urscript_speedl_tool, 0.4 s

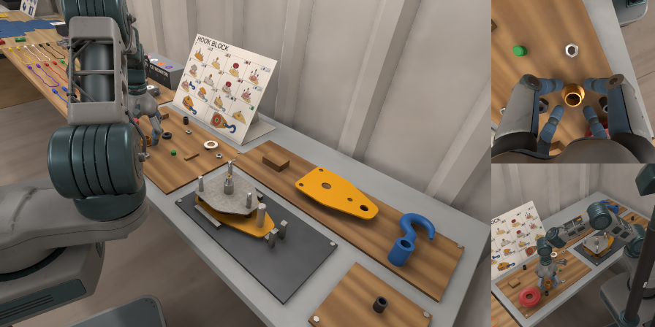R -306 515 808, 0 100 0, -86 0 51, 59, tips 0 -38 158, 39 0 158, 0 41 158, -39 0 158. Base. Camera 540, 3 60 80, 100 -5 0

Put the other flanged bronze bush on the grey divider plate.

speedl(in_tool([-0.001, 0.000, 0.010, 0.00, 0.00, 0.00]), a=5)
rq_move(169)
set_thumb([0.000, 0.000, 0.000])
set_index([-0.003, 0.000, 0.000])
set_middle([0.000, -0.006, 0.000])
set_ring([0.002, 0.000, -0.001])
set_base([0.000, 0.000, 0.000])
